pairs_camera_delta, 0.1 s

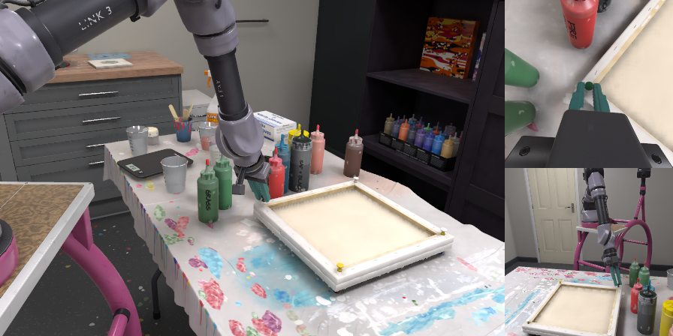R 27 75 1119, 23 59 78, 89 20 -41, 13. Camera 597, 3 -92 -40

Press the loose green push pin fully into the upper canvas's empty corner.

position x=+0 y=+2 z=+0 grip=-13
